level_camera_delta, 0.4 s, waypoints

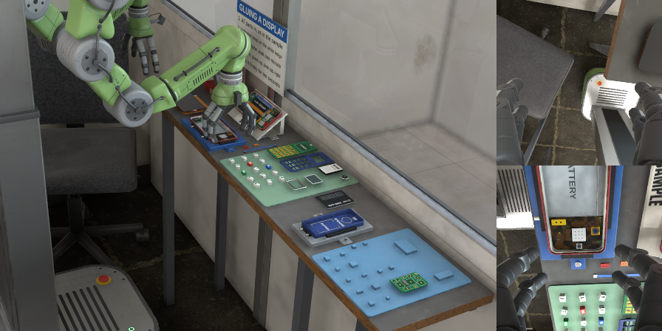R -8 916 1787, 0 100 0, 89 0 46, 90, tips 18 -55 147, 18 50 147, -18 50 147, -18 -50 147. L -293 883 2172, 0 100 0, 57 0 -82, 126, tips 18 74 147, 18 -74 147, -18 -74 147, -18 74 147. Base. Camera 961, 2 49 87, 100 -5 0

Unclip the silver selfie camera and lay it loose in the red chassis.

R500500500500500500469t500514497i500481484m500481484r500519484 L500500500 B500500500
